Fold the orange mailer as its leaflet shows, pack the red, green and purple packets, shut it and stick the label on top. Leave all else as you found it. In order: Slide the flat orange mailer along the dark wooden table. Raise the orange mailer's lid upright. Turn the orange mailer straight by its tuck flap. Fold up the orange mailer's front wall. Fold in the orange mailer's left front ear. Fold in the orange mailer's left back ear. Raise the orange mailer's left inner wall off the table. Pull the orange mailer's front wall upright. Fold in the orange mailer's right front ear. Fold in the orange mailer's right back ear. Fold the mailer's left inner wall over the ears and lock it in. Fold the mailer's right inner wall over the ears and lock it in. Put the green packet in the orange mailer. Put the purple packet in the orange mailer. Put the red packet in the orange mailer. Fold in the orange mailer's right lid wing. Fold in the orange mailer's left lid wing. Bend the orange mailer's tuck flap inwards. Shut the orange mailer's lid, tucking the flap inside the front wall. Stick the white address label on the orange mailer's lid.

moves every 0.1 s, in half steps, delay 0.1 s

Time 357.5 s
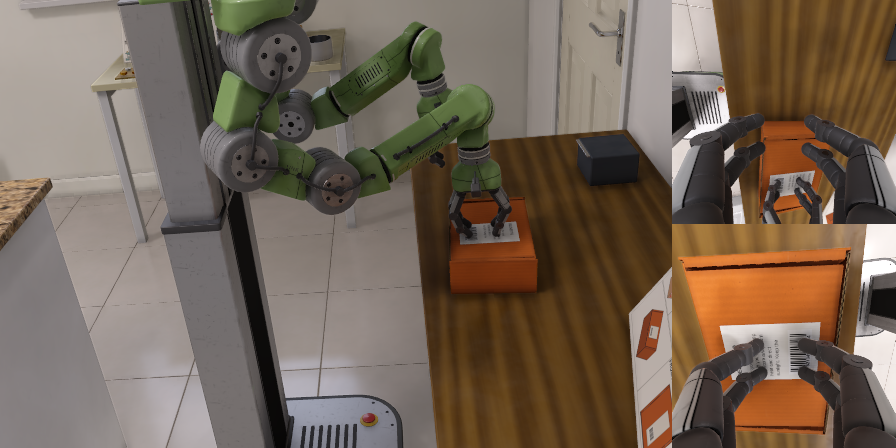C529 R551692574506600500401506513040t519469648i518524645m482525646r482470647e480642540 L545674623524597497597476496044t518530647i518470646m482470646r482529646e461646631

Rt500498499i500512502m500512502r500497500 L497498498
Rt500500499
Rt500503499i500511502r500499500
Rt500505500i500511503m500511503r500501500
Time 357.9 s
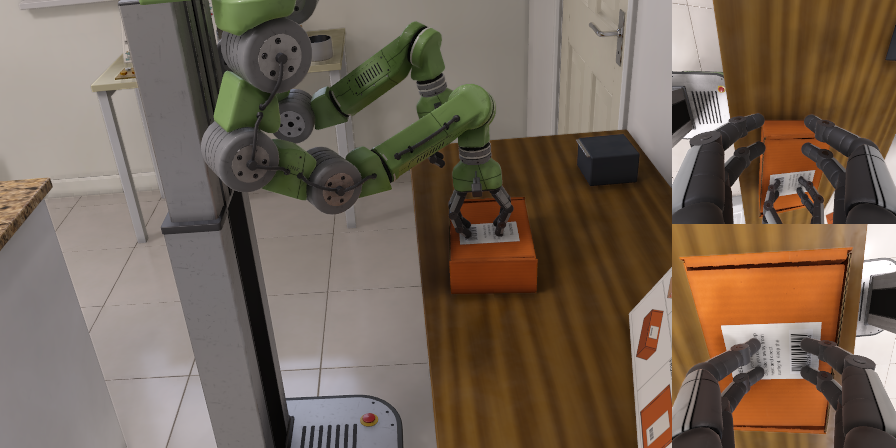C529 R551692574505600500401505513044t519467647i518527646m482527646r482468647e480642540 L545674623524597497597476496044t518530647i518470646m482470646r482529646e461646631

Ri500511503
R492512498t500504500i500500502m500499502r500505500
R492506498t500506500i500497501m500497501r500511500
R492500498t500506500i500496501m500496501r500506500 L497498501
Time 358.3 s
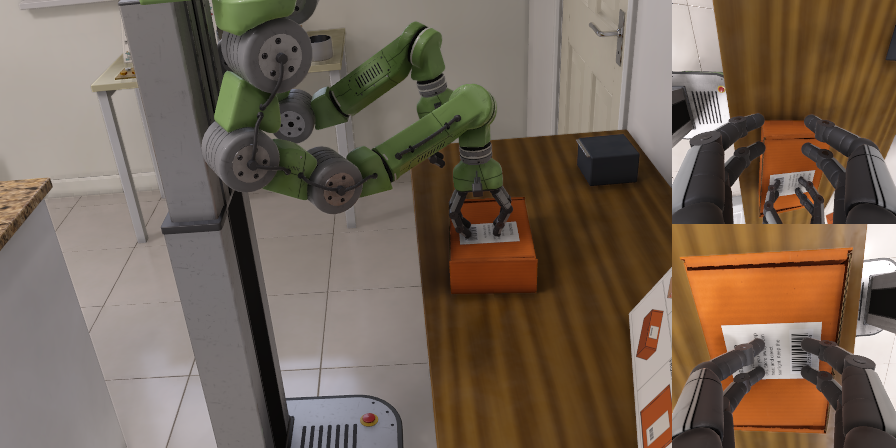C529 R551692574505600500401505513038t519472647i518526646m482526646r482470647e480642540 L545674623524597497597476496044t518530647i518470646m482470646r482529646e461646631

R495494497t500506499i500496500m500496500r500506499
R502490497500500500500t500504499i500495499m500494499r500506499
R511488497t500510497i500485495m500485495r500516495
R516492496501500503500t500515494i500478491m500478491r500523491 L498500499
